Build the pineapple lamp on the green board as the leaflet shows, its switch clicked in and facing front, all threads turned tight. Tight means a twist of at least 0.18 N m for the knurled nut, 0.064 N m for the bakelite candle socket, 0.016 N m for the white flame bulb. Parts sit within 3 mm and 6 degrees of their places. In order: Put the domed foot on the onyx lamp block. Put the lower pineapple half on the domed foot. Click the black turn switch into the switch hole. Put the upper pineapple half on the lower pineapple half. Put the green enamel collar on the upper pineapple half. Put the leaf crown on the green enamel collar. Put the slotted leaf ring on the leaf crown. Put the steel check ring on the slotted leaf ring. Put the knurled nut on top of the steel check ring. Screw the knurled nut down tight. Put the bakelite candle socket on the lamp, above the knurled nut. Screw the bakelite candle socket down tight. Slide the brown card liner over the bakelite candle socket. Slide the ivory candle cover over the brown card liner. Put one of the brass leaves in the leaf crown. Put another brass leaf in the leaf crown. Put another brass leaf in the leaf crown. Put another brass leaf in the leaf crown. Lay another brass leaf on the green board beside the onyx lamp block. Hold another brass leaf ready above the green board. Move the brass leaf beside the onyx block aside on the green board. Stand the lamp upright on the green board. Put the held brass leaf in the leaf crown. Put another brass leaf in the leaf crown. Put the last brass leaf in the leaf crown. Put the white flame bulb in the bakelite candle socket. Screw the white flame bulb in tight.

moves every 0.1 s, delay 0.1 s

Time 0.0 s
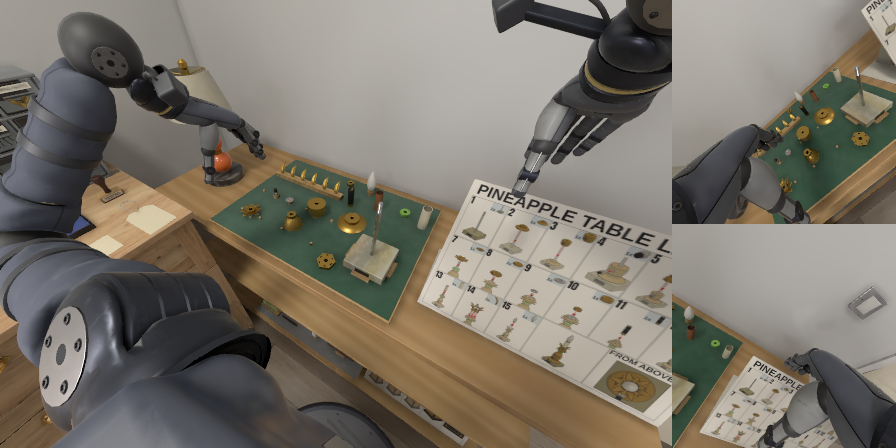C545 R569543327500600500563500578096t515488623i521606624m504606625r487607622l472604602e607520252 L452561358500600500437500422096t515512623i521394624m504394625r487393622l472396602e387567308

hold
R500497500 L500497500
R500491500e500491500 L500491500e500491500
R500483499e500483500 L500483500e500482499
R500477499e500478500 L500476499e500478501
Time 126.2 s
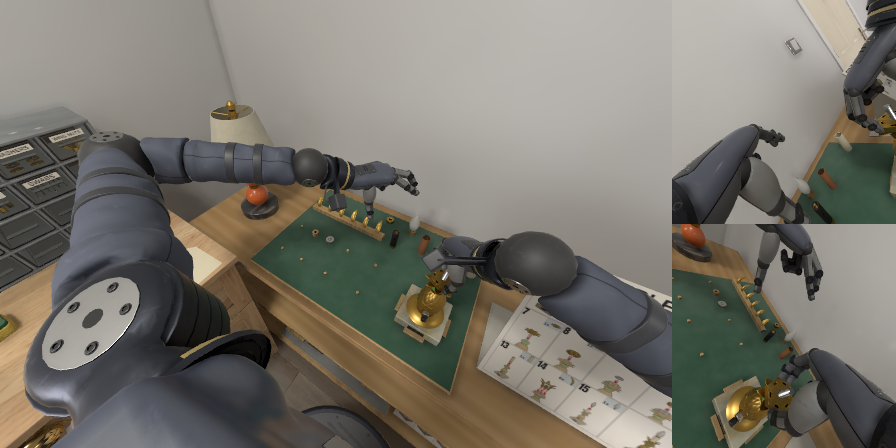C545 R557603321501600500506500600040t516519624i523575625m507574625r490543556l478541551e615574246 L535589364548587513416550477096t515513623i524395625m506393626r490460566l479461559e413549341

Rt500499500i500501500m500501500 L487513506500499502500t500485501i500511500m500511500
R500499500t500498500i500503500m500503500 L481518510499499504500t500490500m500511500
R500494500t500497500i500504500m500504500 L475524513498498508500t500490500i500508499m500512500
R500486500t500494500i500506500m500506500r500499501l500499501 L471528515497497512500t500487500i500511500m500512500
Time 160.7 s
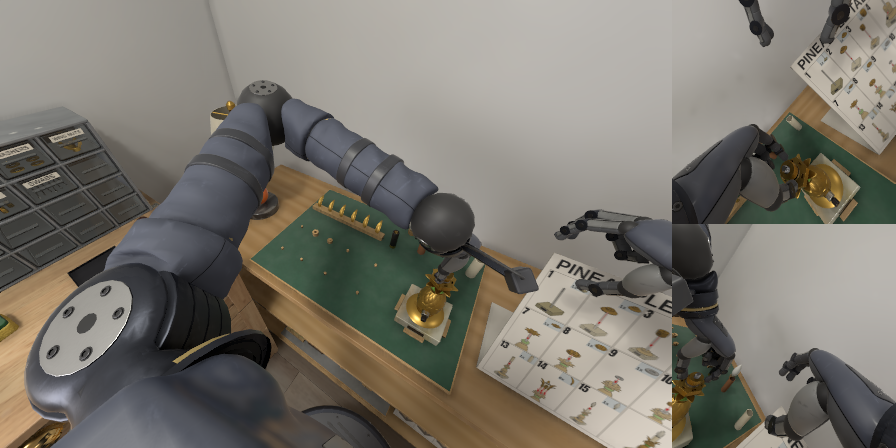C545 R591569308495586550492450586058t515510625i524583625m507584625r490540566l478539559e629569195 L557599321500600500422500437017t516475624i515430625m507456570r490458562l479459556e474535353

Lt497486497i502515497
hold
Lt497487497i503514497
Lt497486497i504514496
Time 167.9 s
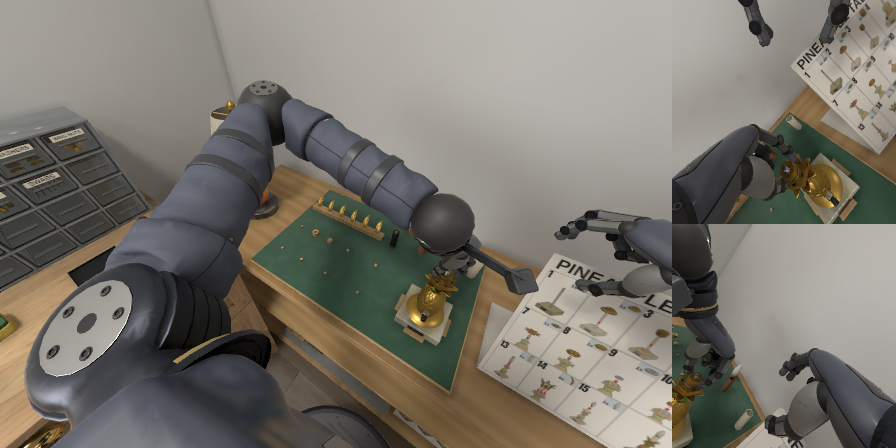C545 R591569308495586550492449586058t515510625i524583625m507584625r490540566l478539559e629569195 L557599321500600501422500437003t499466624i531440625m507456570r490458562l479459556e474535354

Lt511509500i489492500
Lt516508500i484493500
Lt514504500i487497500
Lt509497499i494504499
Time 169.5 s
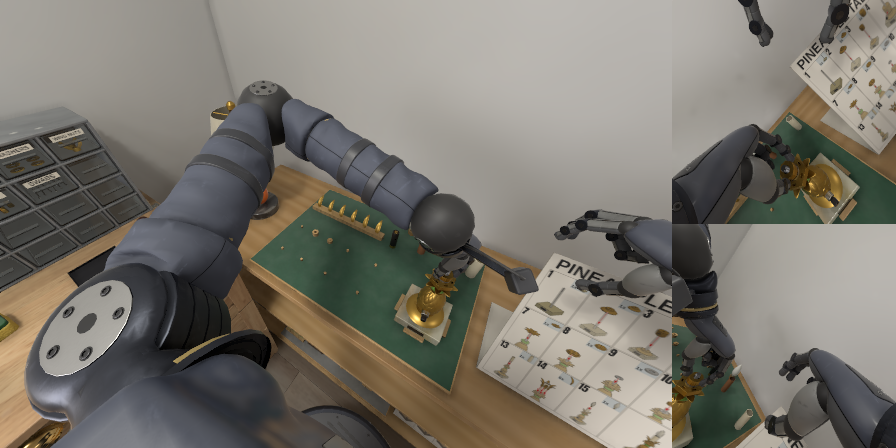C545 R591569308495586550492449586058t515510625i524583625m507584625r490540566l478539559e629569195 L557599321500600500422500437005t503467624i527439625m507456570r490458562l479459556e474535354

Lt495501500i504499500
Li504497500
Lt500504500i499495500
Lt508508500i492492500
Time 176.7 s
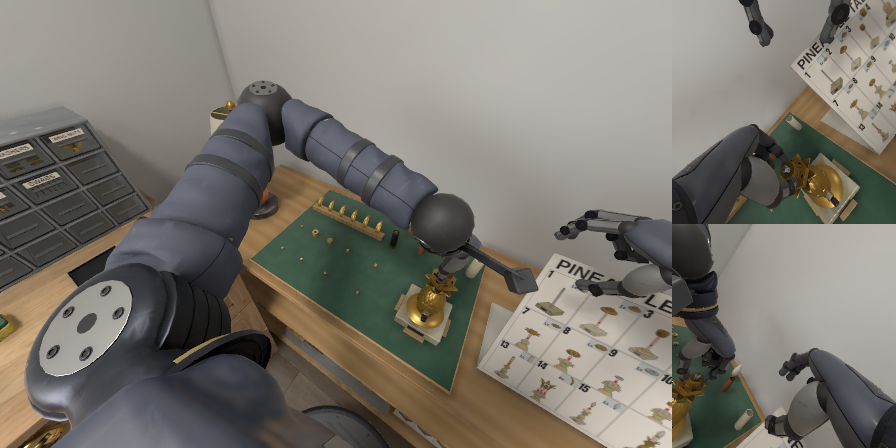C545 R591569308495586550492449586058t515510625i524583625m507584625r490540566l478539559e629569195 L557599321500600500422500437011t515471624i516434625m507456570r490458562l479459556e474535354

Lt496485497i504515496
Lt498483497i504516496
Lt499483497
Lt501483497i501516495
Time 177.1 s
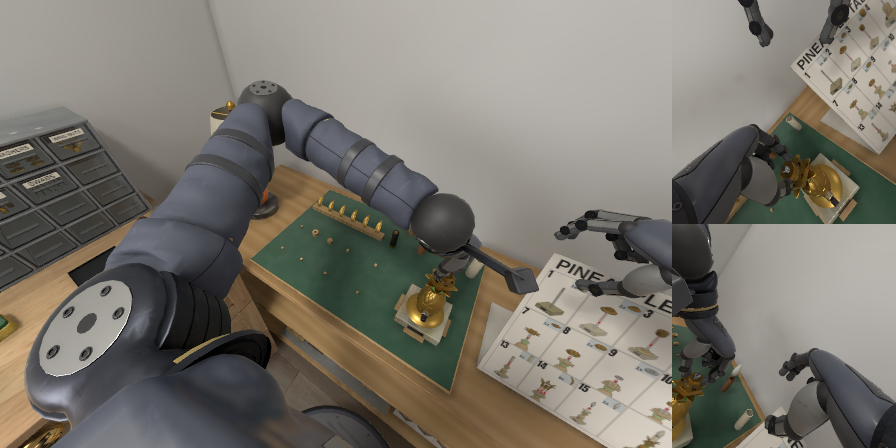C545 R591569308495586550492449586058t515510625i524583625m507584625r490540566l478539559e629569195 L557599321500600500422500437008t507469624i524436626m507456570r490458562l479459556e474535354

L500501501t503484497
Lt496499500i503501500
Lt495502500i504497500
Lt497504500i502496500
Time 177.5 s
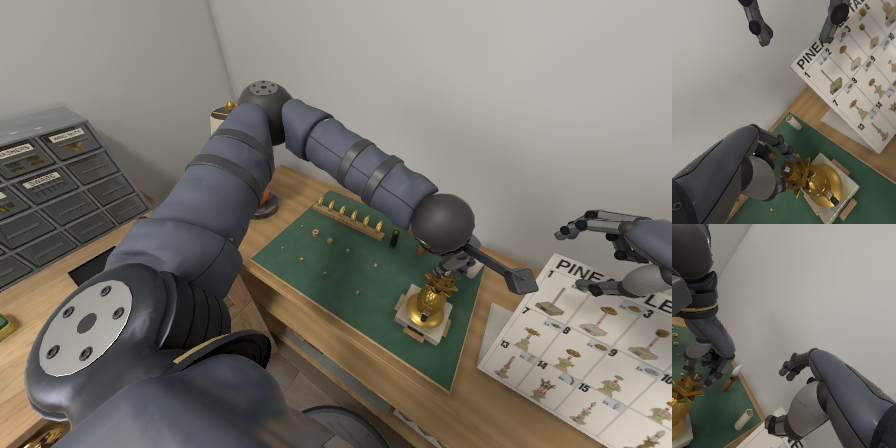C545 R591569308495586550492449586058t515510625i524583625m507584625r490540566l478539559e629569195 L557599321500600500422500437001t501465624i530441625m507456570r490458562l479459556e474535354

Lt503506500i497493500
Lt511509500i489492500
Lt516508500i484493500
Lt514504500i487497500
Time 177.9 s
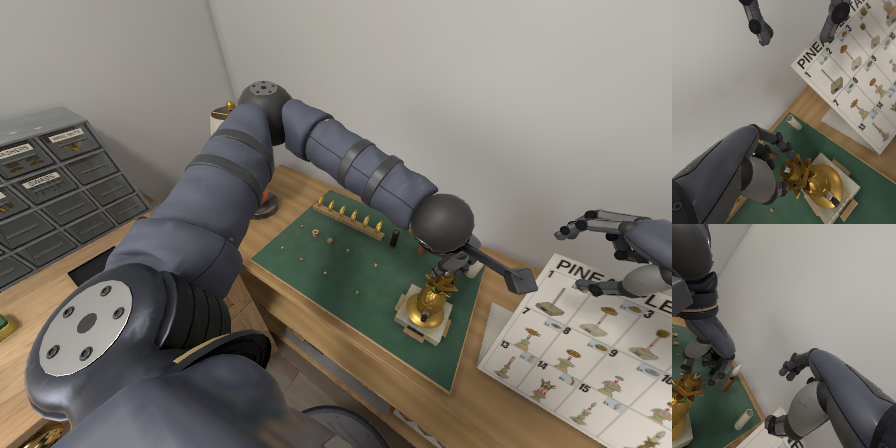C545 R591569308495586550492450586058t515510625i524583625m507584625r490540566l478539559e629569195 L557599321500600500422500437012t502471624i527433625m507456570r490458562l479459556e474535353

Lt509497499i494504499
Lt504489498i500511498
Lt501485497i502515497
Lt498487497i502514497
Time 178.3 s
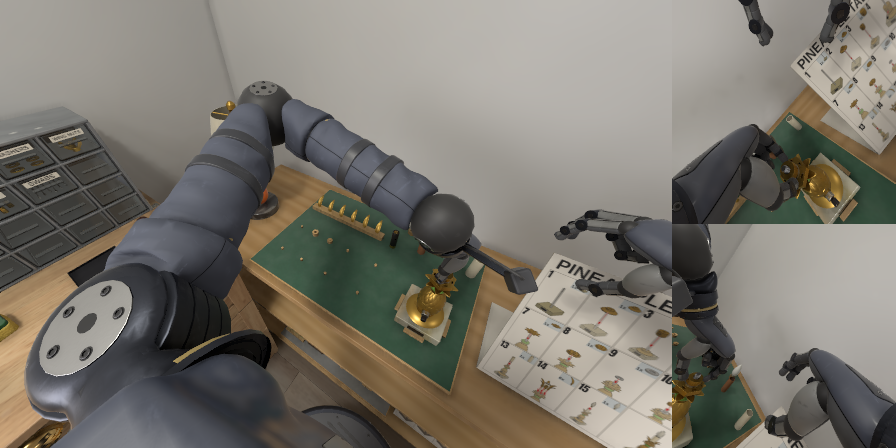C545 R591569308495586550492450586058t515510625i524583625m507584625r490540566l478539559e629569195 L557599321500600500422500437013t517472623i515433625m507456570r490458562l479459556e474535353

Lt497487497
Lt496487497i503514497
Lt496486497i504514496
Lt496485497i505515496
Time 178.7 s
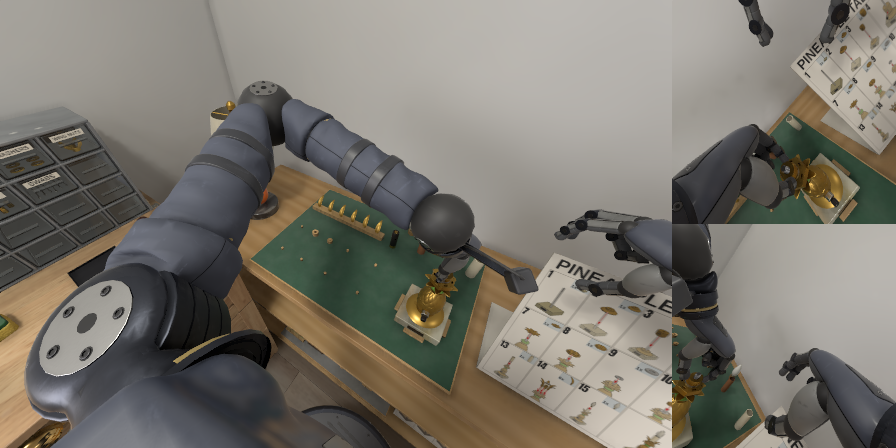C545 R591569308495586550492449586058t515510625i524583625m507584625r490540566l478539559e629569195 L557599321500600500422500437011t513471624i517434625m507456570r490458562l479459556e474535354

Lt497484497i505515496
Lt498483497i503516496
Lt500483497i501516496
Lt502483497
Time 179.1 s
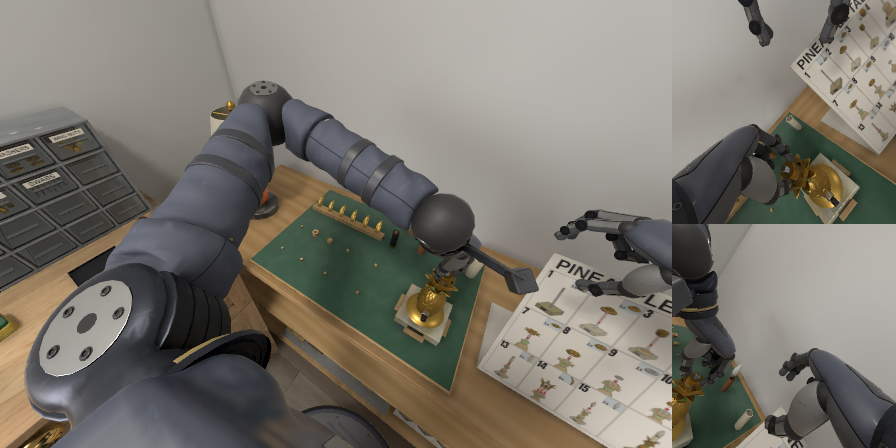C545 R591569308495586550492449586058t515510625i524583625m507584625r490540566l478539559e629569195 L557599321500600500422500437006t505468624i526438625m507456570r490458562l479459556e474535354

Lt496497500i503502500
Lt495500500i504499500
Lt495502500i504497500
Lt501504500i500495500
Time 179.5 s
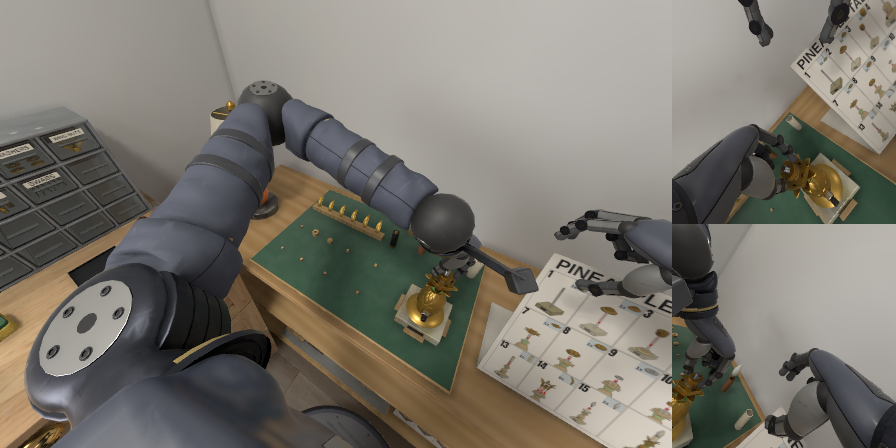C545 R591569308495586550492449586058t515510625i524583625m507584625r490540566l478539559e629569195 L557599321500600501422500437004t498466624i531440626m507456570r490458562l479459556e474535354

Lt508508500i492492500
Lt515508500i486492500
Lt516506499i485495499
Lt511500499i491501499
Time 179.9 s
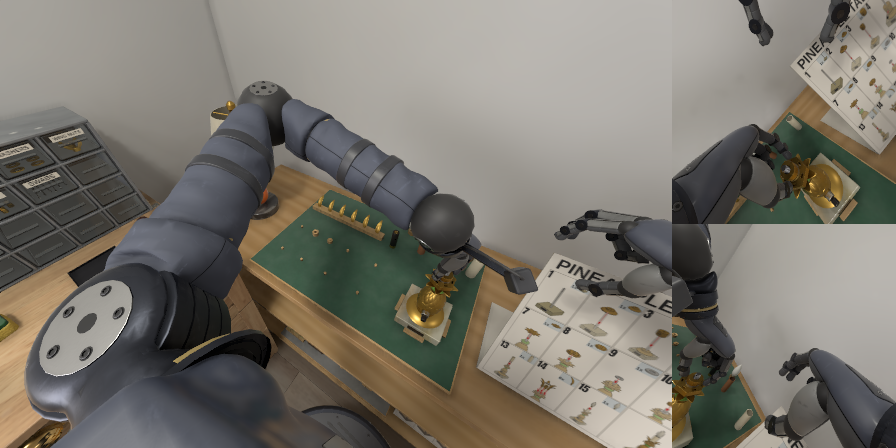C545 R591569308495586550492449586058t515510625i524583625m507584625r490540566l478539559e629569195 L557599321500600500422500437016t509474624i521430626m507456570r490458562l479459556e474535354

Lt505492498i497509498
Lt501486498i501514498
Lt498486497i502515497
Lt497487497
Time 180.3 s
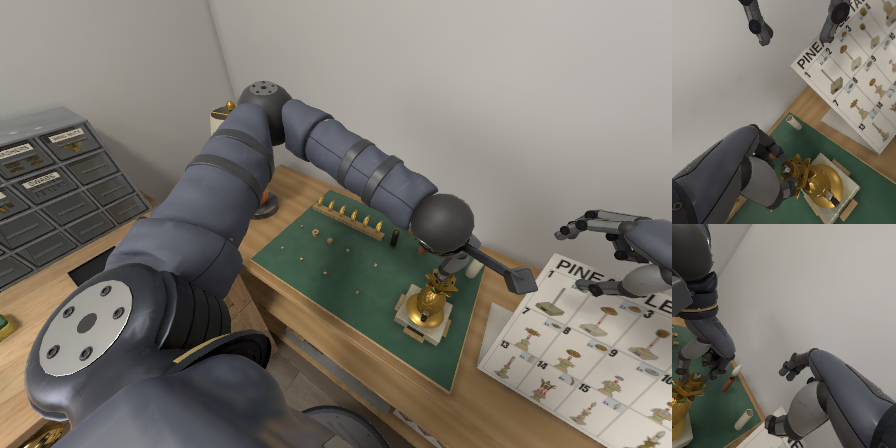C545 R591569308495586550492450586058t515510625i524583625m507584625r490540566l478539559e629569195 L557599321500600500422500437011t516471623i515434625m507456570r490458562l479459556e474535353

Li503514496
Lt497486497i505514496
Lt496485497
Lt497484497i505515496
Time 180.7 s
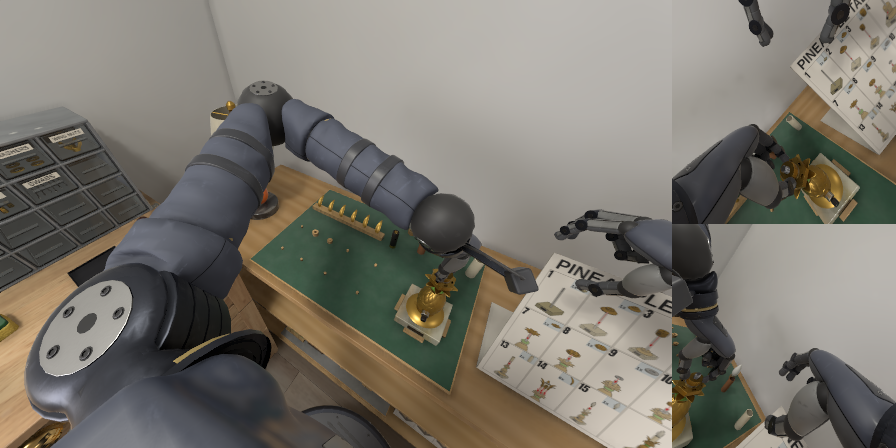C545 R591569308495586550492449586058t515510625i524583625m507584625r490540566l478539559e629569195 L557599321500600500422500437011t512471624i518434625m507456570r490458562l479459556e474535354

Lt498483497i504516496
Lt499483497i502516496
Lt501483497i500516496
Lt496497500i503503500
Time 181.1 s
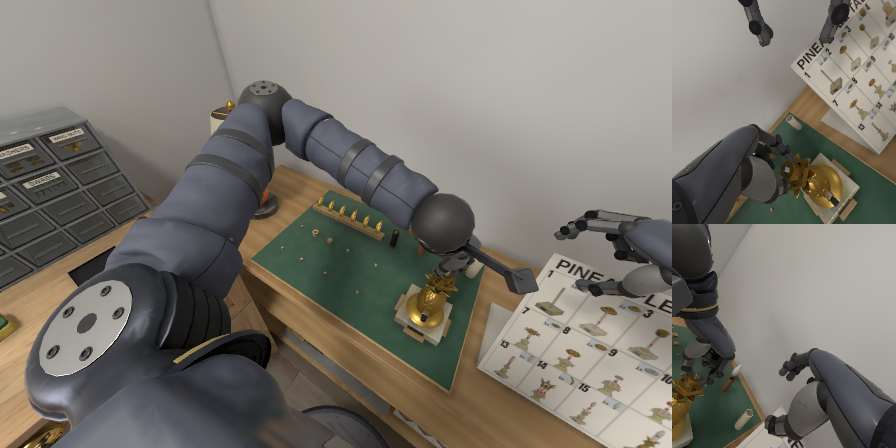C545 R591569308495586550492449586058t515510625i524583625m507584625r490540566l478539559e629569195 L557599321500600500422500437005t503467624i527439625m507456570r490458562l479459556e474535354

Lt496500500i504500500
Lt496502500i504497500
Lt499503500i502496500
Lt505506500i495493500
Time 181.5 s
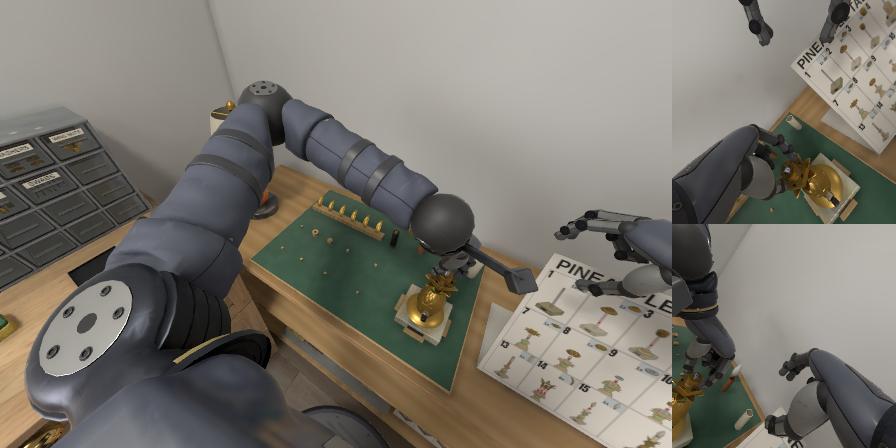C545 R591569308495586550492450586058t515510625i524583625m507584625r490540566l478539559e629569195 L557599321500600500422500437005t498467624i532439625m507456570r490458562l479459556e474535353

Lt513508500i488492500
Lt517507500i484493500
Lt513503499i488498499
Lt507495499i495506499
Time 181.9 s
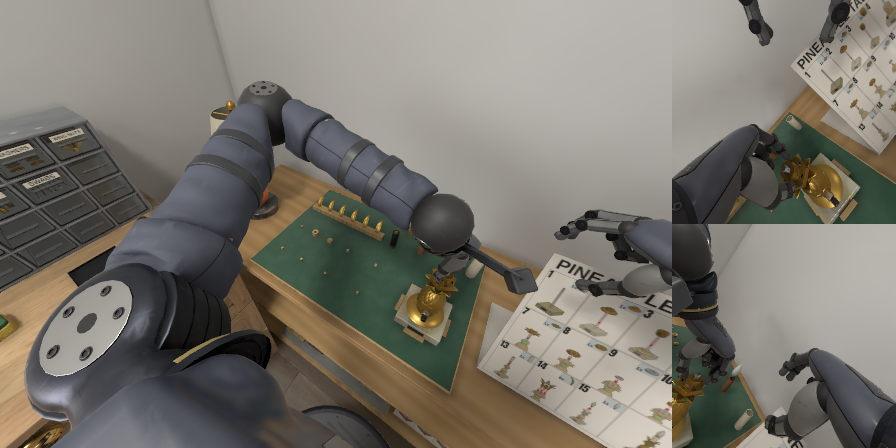C545 R591569308495586550492449586058t515510625i524583625m507584625r490540566l478539559e629569195 L557599321500600500422500437017t513475624i518430626m507456570r490458562l479459556e474535354

Lt502488498i500513498
Lt501485497i502515497
Lt497487497i502514497
hold
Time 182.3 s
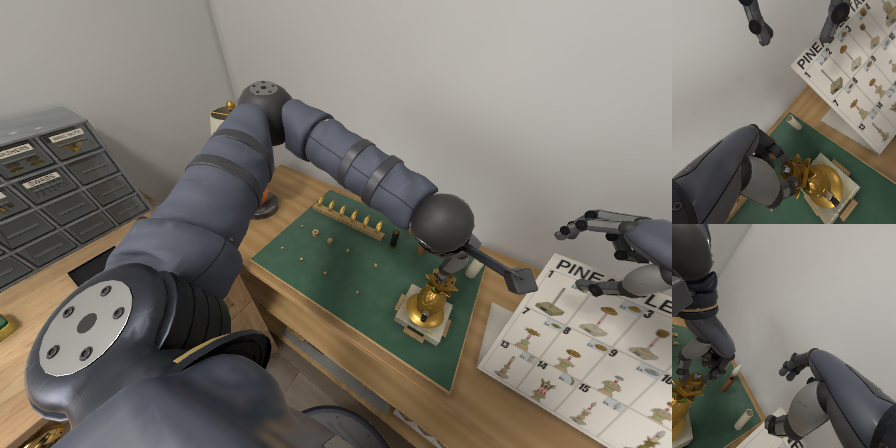C545 R591569308495586550492449586058t515510625i524583625m507584625r490540566l478539559e629569195 L557599321500600500422500437011t516471624i515434625m507456570r490458562l479459556e474535354

Lt496487497i503514496
Lt496486496i504514495
Lt496485496i505515495
Lt497483497i505515496
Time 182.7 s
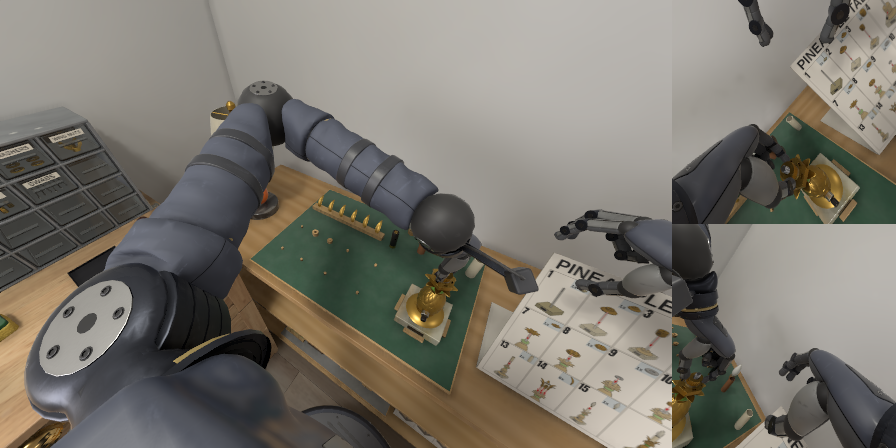C545 R591569308495586550492449586058t515510625i524583625m507584625r490540566l478539559e629569195 L557599321500600500422500437011t511471624i519435625m507456570r490458562l479459556e474535354

Lt498483497i504516496
Lt500482497
Li498515496
Lt496498500i502501500
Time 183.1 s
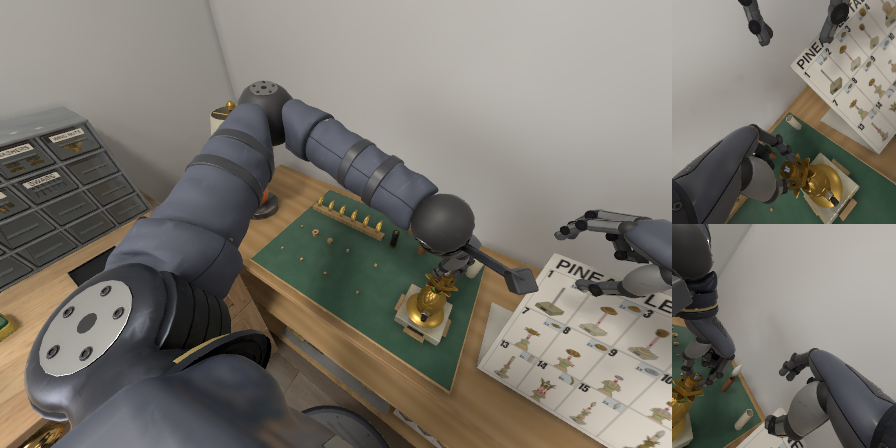C545 R591569308495586550492449586058t515510625i524583625m507584625r490540566l478539559e629569195 L557599321500600500422500437003t503466624i528440625m507456570r490458562l479459556e474535354

L500501501t495501500i504498500
Lt496502500i504497500
Lt502505500i499494500
Lt510508500i491492500
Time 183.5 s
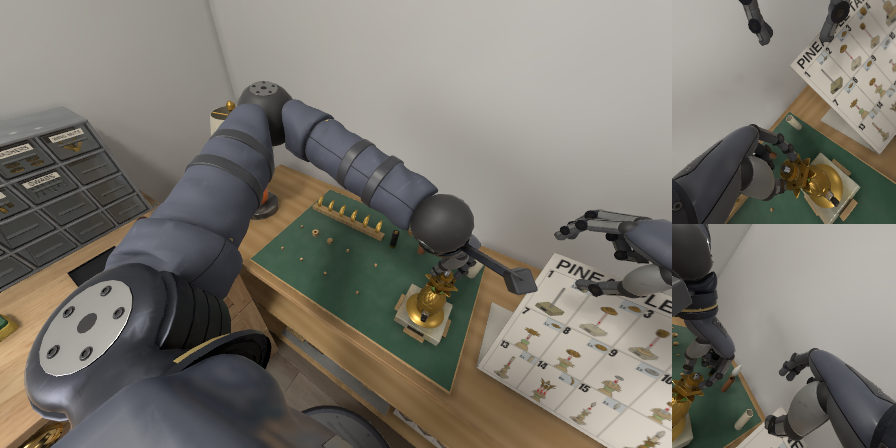C545 R591569308495586550492450586058t515510625i524583625m507584625r490540566l478539559e629569195 L557599321500600500422500437005t498467624i532438625m507456570r490458562l479459556e474535353

Lt516508500i485492500
Lt515506500i486495500
Lt509499499i492503499
Lt504491498i498511498
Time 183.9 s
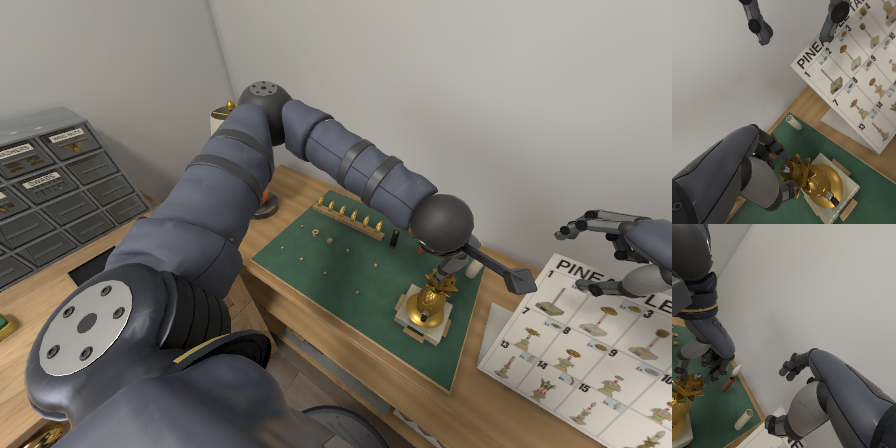C545 R591569308495586550492449586058t515510625i524583625m507584625r490540566l478539559e629569195 L557599321500600500422500437018t515475624i516429625m507456570r490458562l479459556e474535354

Lt501485497i501516497
Lt498487497i502514497
Lt497487497
Lt497487497i504514496
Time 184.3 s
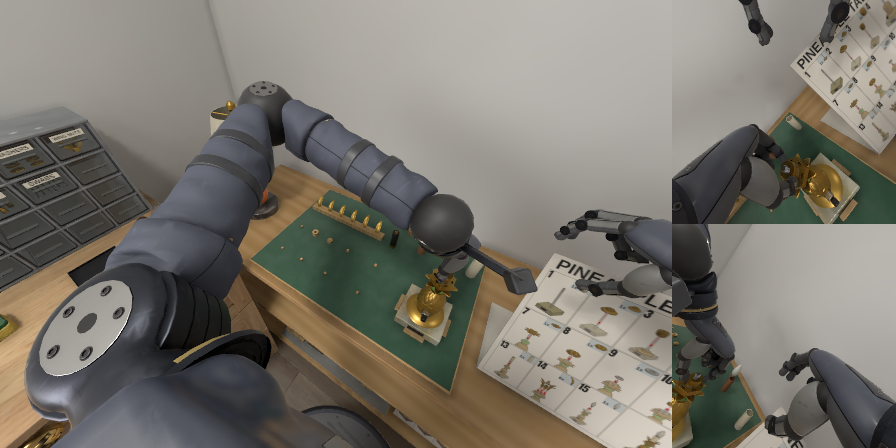C545 R591569308495586550492449586058t515510625i524583625m507584625r490540566l478539559e629569195 L557599321500600500422500437011t515471623i515434625m507456570r490458562l479459556e474535354

Lt496486497i504514496
Lt496485497i505515496
Lt497484497i505515496
Lt498483497i504516496
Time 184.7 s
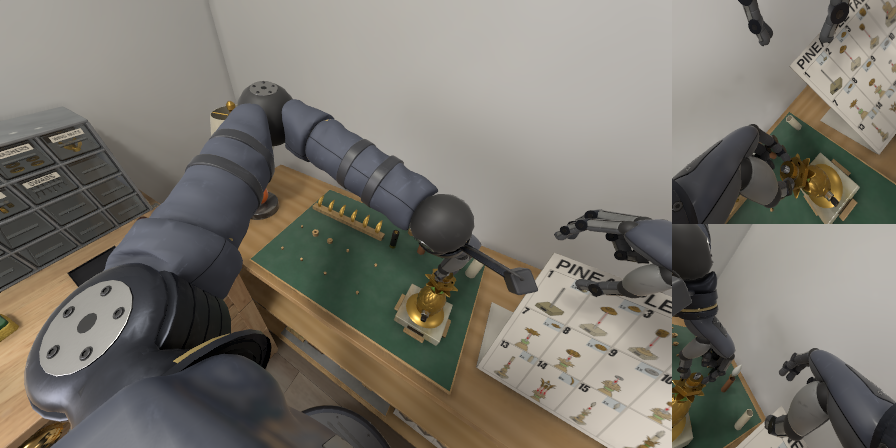C545 R591569308495586550492449586058t515510625i524583625m507584625r490540566l478539559e629569195 L557599321500600500422500437010t509470624i521435625m507456570r490458562l479459556e474535354

Lt500483497i501516496
Lt502484497i499515496
Lt497498500i503502500
Lt496500500i504500500
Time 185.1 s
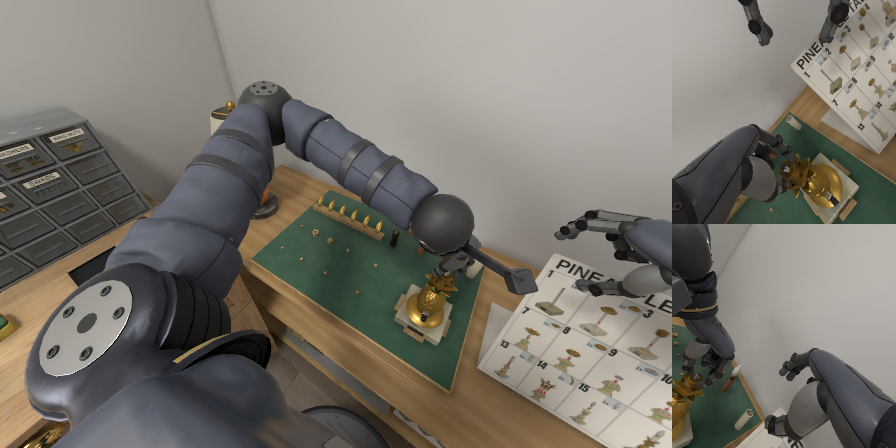C545 R591569308495586550492449586058t515510625i524583625m507584625r490540566l478539559e629569195 L557599321500600500422500437003t502466623i528440625m507456570r490458562l479459556e474535354

Lt495502500i504498500
Lt499504500i501496500
Lt507507500i494492500
Lt514508500i486492500
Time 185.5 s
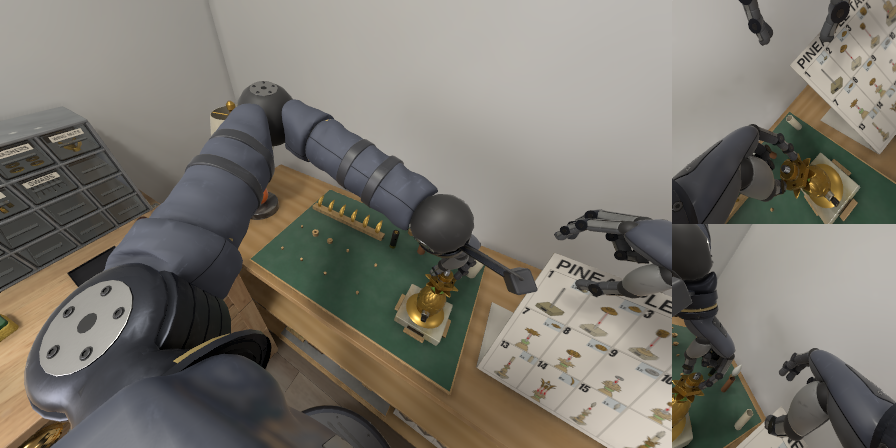C545 R591569308495586550492450586058t515510625i524583625m507584625r490540566l478539559e629569195 L557599321500600500422500437007t498469624i532437625m507456570r490458562l479459556e474535353

Lt517507500i484494500
Lt512502499i490500499
Lt506494499i496507499
Lt502486497i501513497
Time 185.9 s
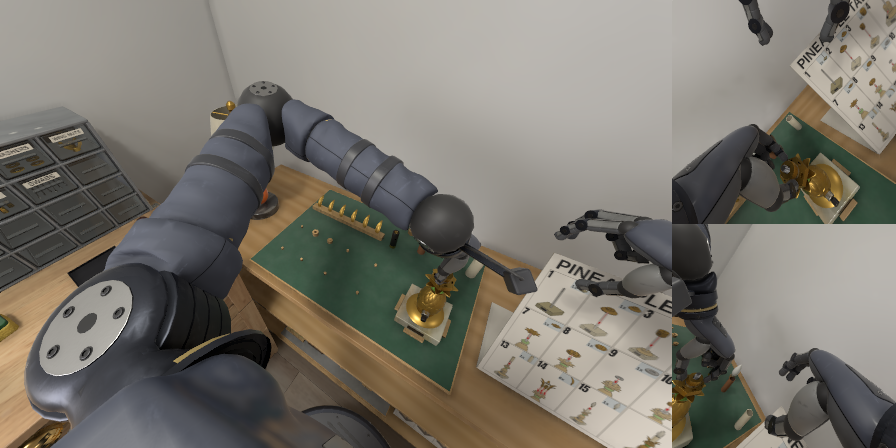C545 R591569308495586550492450586058t515510625i524583625m507584625r490540566l478539559e629569195 L557599321500600500422500437016t516475623i515431625m507456570r490458562l479459556e474535354

Lt501485497i502515497
Lt497487497
Li503514496
Lt496487497i504514496
